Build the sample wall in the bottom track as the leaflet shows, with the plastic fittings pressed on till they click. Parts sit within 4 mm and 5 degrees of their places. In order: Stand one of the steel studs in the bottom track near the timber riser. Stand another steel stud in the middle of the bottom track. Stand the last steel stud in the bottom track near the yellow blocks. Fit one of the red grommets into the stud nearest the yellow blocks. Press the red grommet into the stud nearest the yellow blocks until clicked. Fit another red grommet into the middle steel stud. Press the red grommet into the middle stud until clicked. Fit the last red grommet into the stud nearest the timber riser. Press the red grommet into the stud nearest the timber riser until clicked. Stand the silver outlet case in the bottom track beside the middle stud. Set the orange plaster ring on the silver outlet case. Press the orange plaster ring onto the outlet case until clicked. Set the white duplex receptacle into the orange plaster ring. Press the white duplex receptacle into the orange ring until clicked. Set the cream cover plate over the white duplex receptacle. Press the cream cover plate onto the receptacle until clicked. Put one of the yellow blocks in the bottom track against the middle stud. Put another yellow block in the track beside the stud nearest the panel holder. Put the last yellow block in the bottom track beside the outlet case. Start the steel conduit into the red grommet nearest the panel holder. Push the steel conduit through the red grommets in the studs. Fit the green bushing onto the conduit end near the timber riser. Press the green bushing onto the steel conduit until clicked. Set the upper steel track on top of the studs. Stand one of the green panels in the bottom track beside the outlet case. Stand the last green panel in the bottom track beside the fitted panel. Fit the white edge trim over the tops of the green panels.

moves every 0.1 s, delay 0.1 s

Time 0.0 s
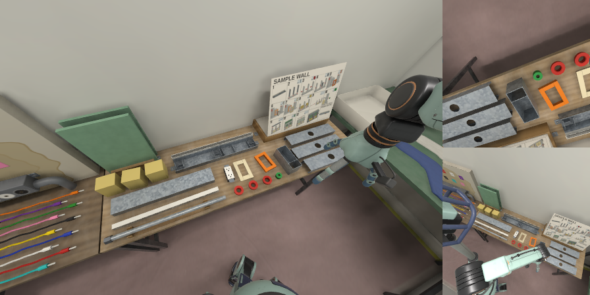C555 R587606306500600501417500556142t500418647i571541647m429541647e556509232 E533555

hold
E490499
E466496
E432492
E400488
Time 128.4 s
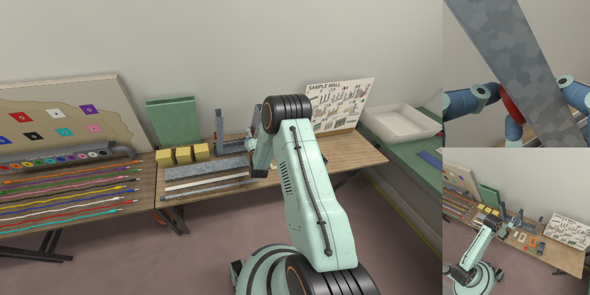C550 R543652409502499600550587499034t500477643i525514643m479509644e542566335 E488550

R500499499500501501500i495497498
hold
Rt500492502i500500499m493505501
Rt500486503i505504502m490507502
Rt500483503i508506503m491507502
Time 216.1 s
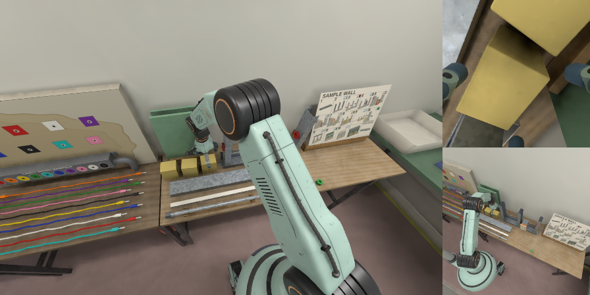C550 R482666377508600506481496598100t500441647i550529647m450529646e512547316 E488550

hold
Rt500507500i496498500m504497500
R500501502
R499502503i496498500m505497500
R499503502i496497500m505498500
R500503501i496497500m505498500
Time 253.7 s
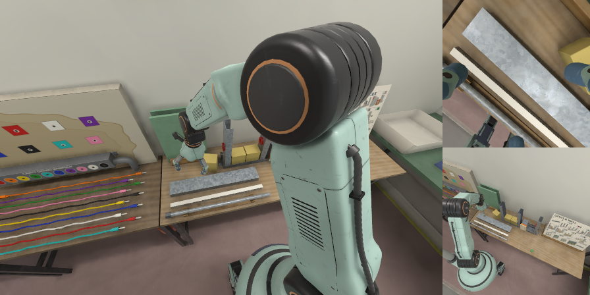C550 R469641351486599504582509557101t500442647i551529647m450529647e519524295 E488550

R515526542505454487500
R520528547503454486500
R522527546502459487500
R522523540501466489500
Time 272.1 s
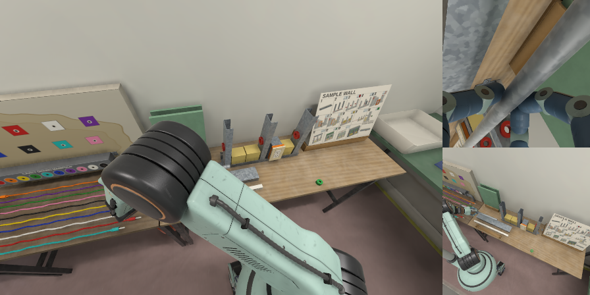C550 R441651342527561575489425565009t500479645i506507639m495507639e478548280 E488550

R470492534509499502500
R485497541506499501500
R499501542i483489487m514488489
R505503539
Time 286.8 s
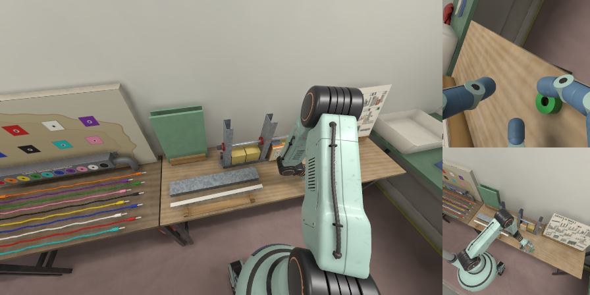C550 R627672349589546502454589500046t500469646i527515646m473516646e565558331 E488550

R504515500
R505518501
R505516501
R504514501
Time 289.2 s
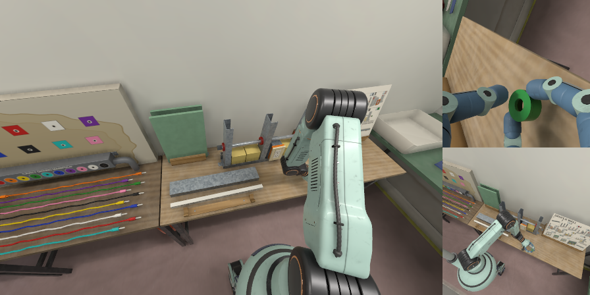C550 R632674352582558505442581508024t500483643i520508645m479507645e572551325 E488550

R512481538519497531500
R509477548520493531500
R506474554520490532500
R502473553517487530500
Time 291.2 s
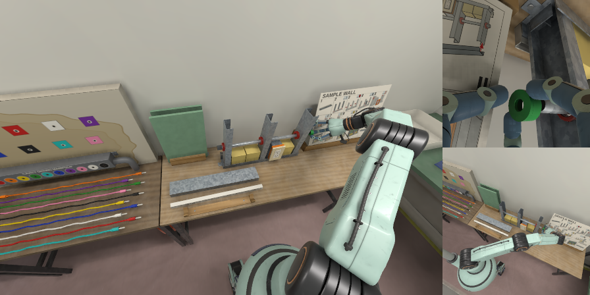C550 R627651405445573542418463457024t500483643i520508645m479507645e607575319 E488550

R493503499499494504500
R493503499499496503500
R494501499500498501500
R496500499
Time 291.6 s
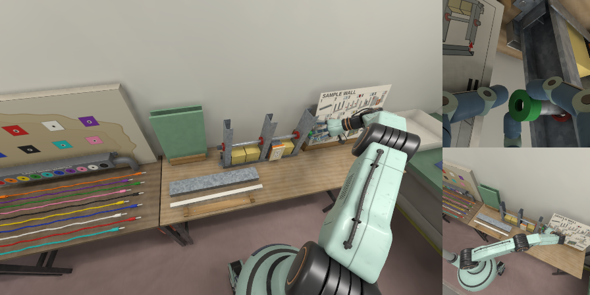C550 R624652405440571537422459453024t500483643i520508645m479507645e607579320 E488550

R497499500
hold
R498500500
R498501499
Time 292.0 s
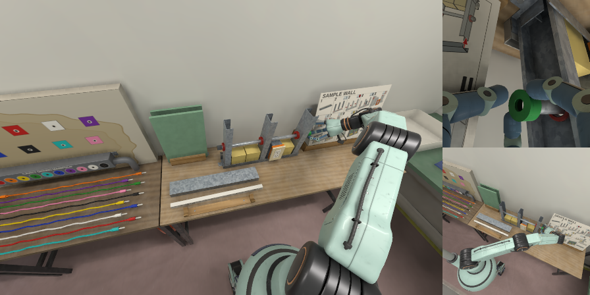C550 R623651405440571537422459452024t500483643i520508645m479507645e607578320 E488550

hold
R499500500
R498500500
hold
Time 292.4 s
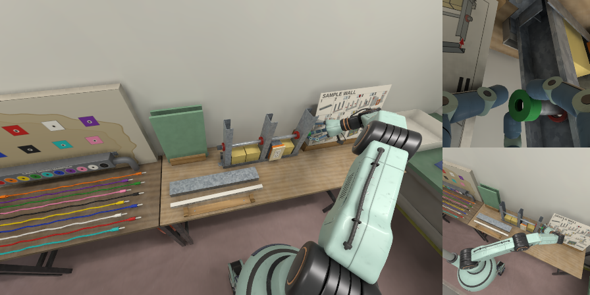C550 R622652405440571537422459452024t500483643i520508645m479507645e606578320 E488550

hold
hold
R499500500
R497500499
R496500499
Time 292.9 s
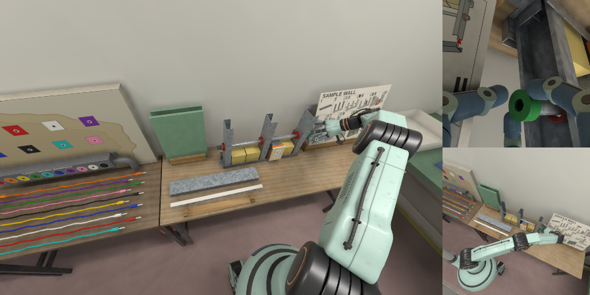C550 R622652405440571537422459452024t500483643i520508645m479507645e606577320 E488550

R496499499m510498496
Rt500496501i494500498m506500498
Rt500490502i502505500m498505500
Rt500486503i507508501m493508501
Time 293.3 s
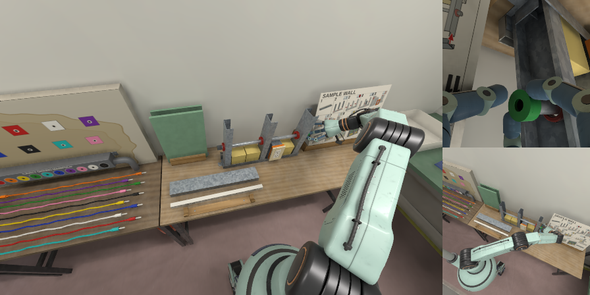C550 R621651404440571537422459452026t500481644i520508645m479507645e605575320 E488550

Ri508508501m493508501
Rm494506501
Ri503502501m498503501
hold
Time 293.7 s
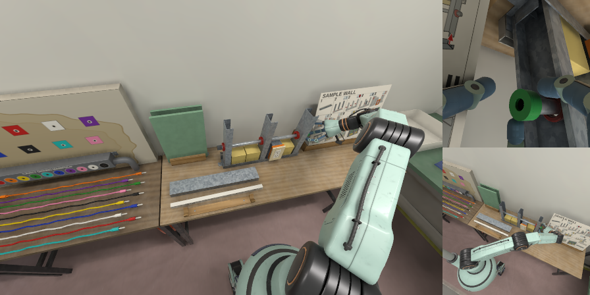C550 R621651404440571537422459452048t500469646i528516646m472516647e605575320 E488550

R501499499
R507494494
R512489487
R512486479501501499500
R508486472502503498500
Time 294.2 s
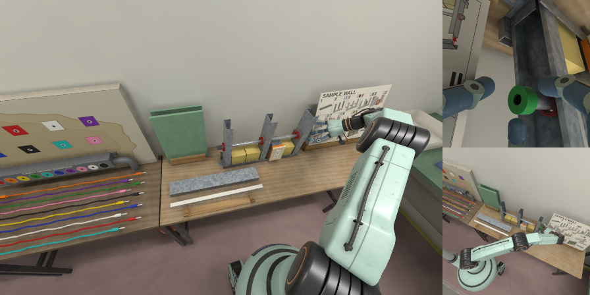C550 R624648400440571538422459453048t500468646i528517647m472516647e607570316 E488550

R500486464505506495500
R492486459507508493500
R477486465509511490500
R464488476511514487500
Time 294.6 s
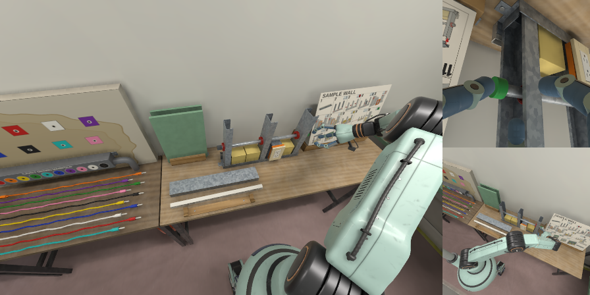C550 R624643387448571548416468457048t500468646i528517647m472516647e603551308 E488550

R454490489512515486500
R453492499512515487500
R462495502509512490500
R474497502506509493500
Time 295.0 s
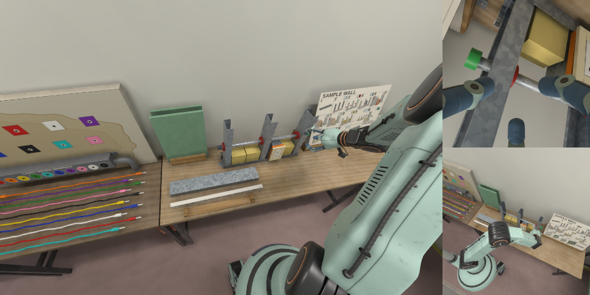C550 R608638383475568569404492473048t500468646i528517647m472516647e584529299 E488550

R487499501503505496500
hold
R500500501
hold
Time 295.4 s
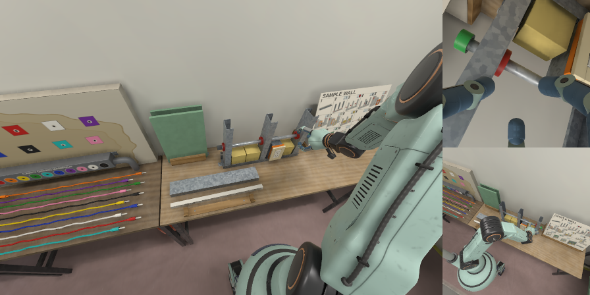C550 R601637383486566574402501481048t500468646i528517647m472516647e577525298 E488550

hold
hold
Rt500495501i503502500m496502500
Rt500476503i521511502m479512502
Rt500449497i545526497m455526497
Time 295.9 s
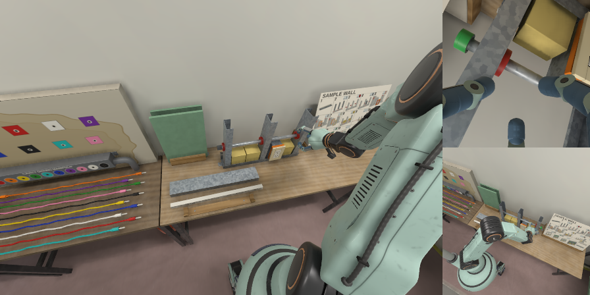C550 R601637384486565574402500481049t500467647i528517647m472517647e577525298 E488550

Rt500436485i558533485m442533485
Rt500448479i549528479m452528479
Rt500471482i528516482m472516482
Rt500490492
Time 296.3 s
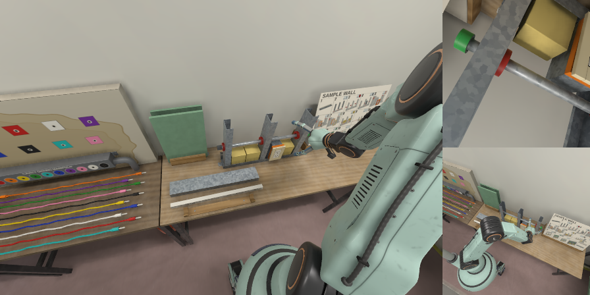C550 R601637384486565574402500481142t500402637i584548638m416548638e577525298 E488550

Rt500492493
hold
hold
hold
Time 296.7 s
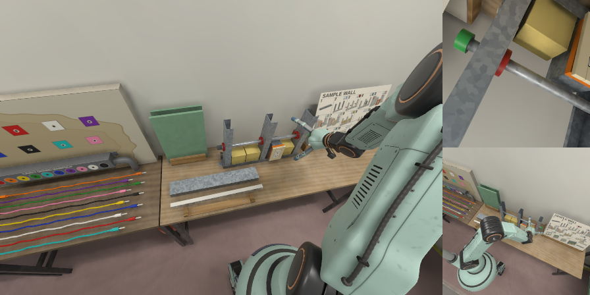C550 R601637384486565574402500481142t500391627i595555629m405555629e577525298 E488550

R498508509
R496517519
R495522525
R495524527
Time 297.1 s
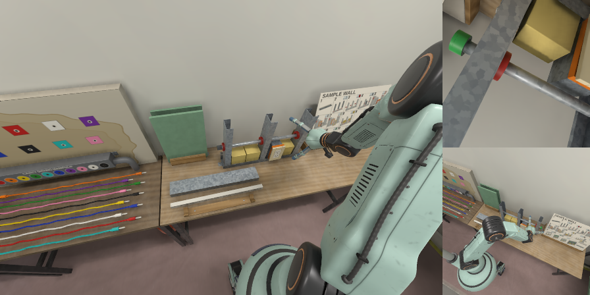C550 R600642389486566574402500481142t500391627i595555629m405555629e579530304 E488550

R495521523
R496516518
R498509511
R499506506
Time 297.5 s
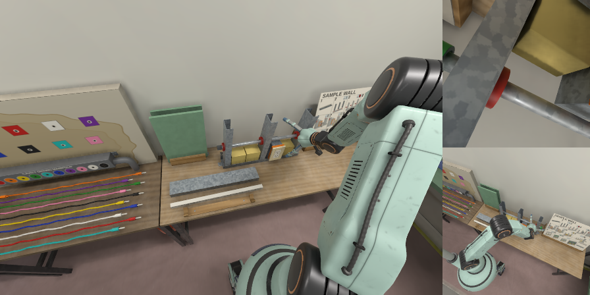C550 R598650398486566574402500481142t500391627i595555629m405555629e580537311 E488550

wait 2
R500500500
hold
Rt500505504i495497503m505497503
R501500500
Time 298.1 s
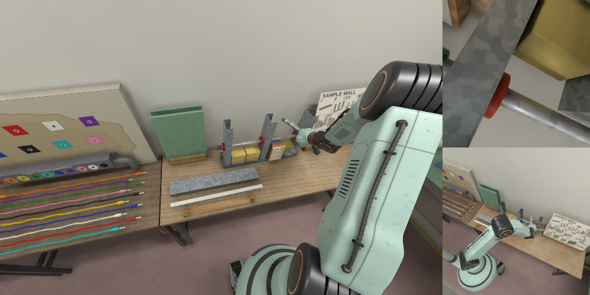C550 R598651399486565574402500481142t500391627i595555629m405555629e580538312 E488550

Ri495497503m505497503
R501500500t500506505i495497503m505497503
Rt500506505i495497504m505497504
Rt500506504i495497504m505497504
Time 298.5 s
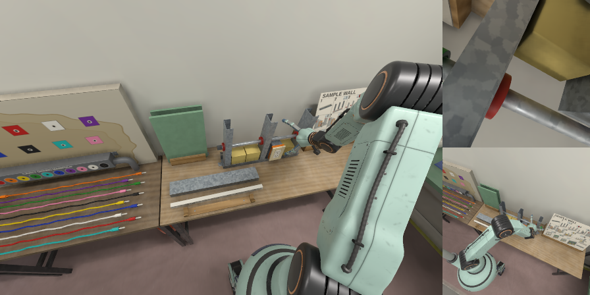C550 R598651399486565574402500481142t500398633i587550635m413550634e580538312 E488550

Rt500505504m504498504
Rt500504503i496498503m504498503
Rt500503503i497498503m504497504
Rt500499500i497498503m505497504
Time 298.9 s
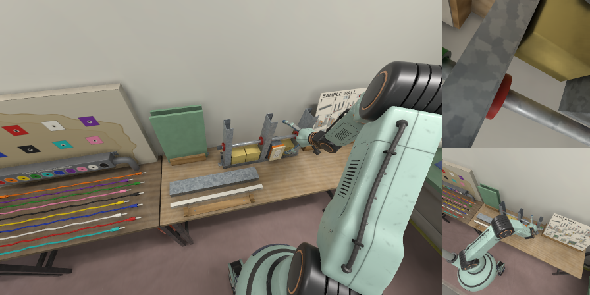C550 R598651399486565574402500481142t500403637i582547638m418548639e580538312 E488550

Rt500499499i497498503m504497503
R500500501i496498504m505497504
R501500501i495497503m505497503
R502500500i494497504m505498503
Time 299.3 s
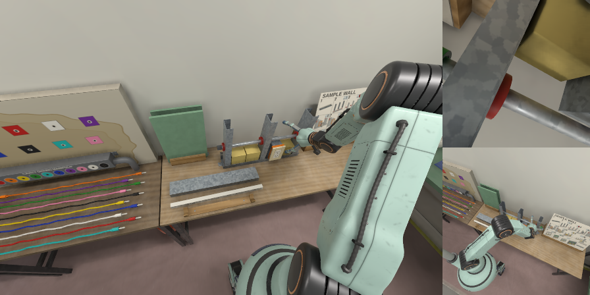C550 R598651399486565574402500481142t500402637i579545642m423544643e580538312 E488550

R502500500i493496504m505497503
hold
R502500501i495497502m504498502
Ri495497501m504498501
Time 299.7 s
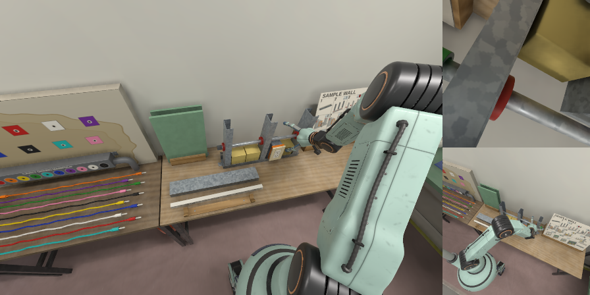C550 R599651400486565574402500481142t500403637i572541646m428541646e580538312 E488550

R502500500i495497500m505497500
Ri496498500
R501500500i497498500m504498500
R502500501i496498500m504498500
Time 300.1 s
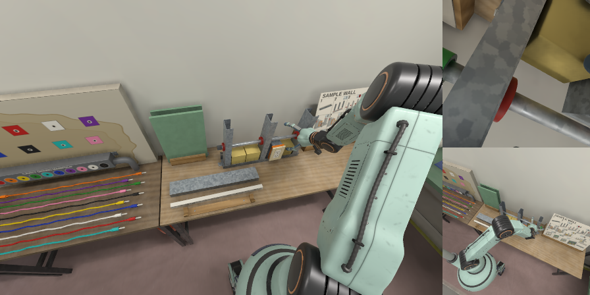C550 R600651400486565574402500481142t500403637i566538647m434538647e581538312 E488550

Rm504497500
R502500500i497498500m504498500
Ri497498500m504498500
R501500500i497498500m504498500
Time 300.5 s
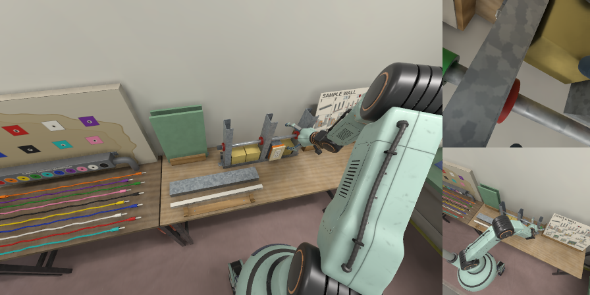C550 R600651400486565574402500481142t500403637i562536647m438535647e581539312 E488550

R501500500i497498500m504498500
R502500500i497498500m504498500
R502500501i497498500m504497500
Ri497498500m504497500
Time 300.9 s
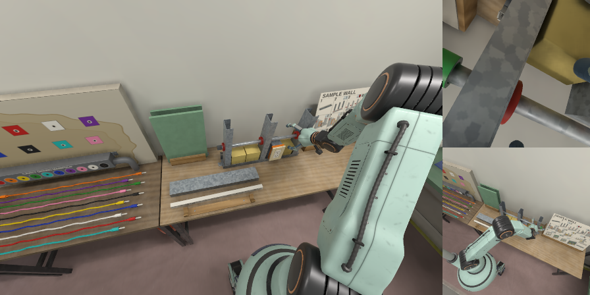C550 R601651400486565574402500481136t500402637i557533647m444533647e581539312 E488550

R501501500i497498500m504497500
Ri497498500m504498500
R502500500i496498500m504498500
Rm504498500
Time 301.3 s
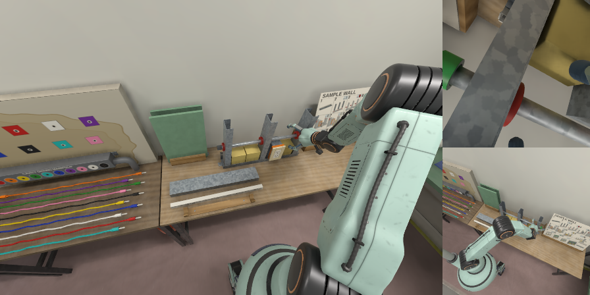C550 R601651400486565574402500481130t500402637i554531647m448530647e582539312 E488550

R501500500i496498500m504498500
R501500501i496498500m504498500
R502500501m504497500
Ri496498500m504497500
